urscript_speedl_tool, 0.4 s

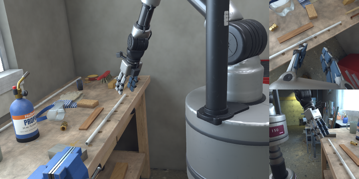R -75 387 1242, -30 88 38, 82 3 58, 56. Camera 549, -2 31 95, 100 8 0

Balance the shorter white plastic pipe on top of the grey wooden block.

speedl(in_tool([0.028, -0.042, 0.049, -0.18, 0.27, 0.30]), a=5)
rq_move(154)
